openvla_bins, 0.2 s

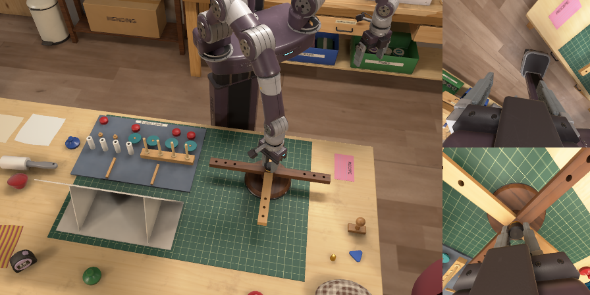R 179 66 1493, 1 62 79, 68 57 -46, 31. L 558 -337 1539, 1 62 78, -91 33 -25, 94. Base. Camera 1311, -1 -62 -78

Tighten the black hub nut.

128 128 128 128 181 197 1 128 128 128 128 128 128 255 128 128 128
